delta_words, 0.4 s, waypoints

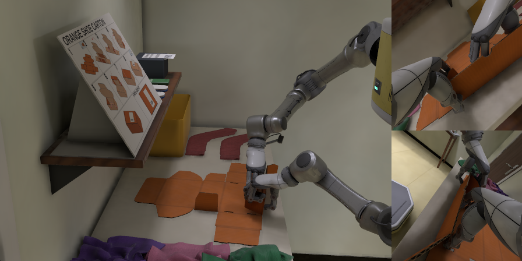R 228 786 1499, -3 100 -2, -16 -3 -99, 98, tips 9 -7 133, 25 109 135, 7 106 135, -11 109 131. L 211 768 1354, -22 97 9, 93 24 -28, 23, tips 15 -23 122, 17 -78 124, 6 -46 81, -11 -44 72. Base. Camera 803, 0 35 94, 100 -1 0

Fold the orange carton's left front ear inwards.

R right 3 down 19 away 2 tipaway 2 ccw 1 tipright 2 open 5t500502501i499500500m500517500r500501500 L right 1 away 13 tipnear 1 close 2t500501500i501507500m501499500r499500500 B500500500
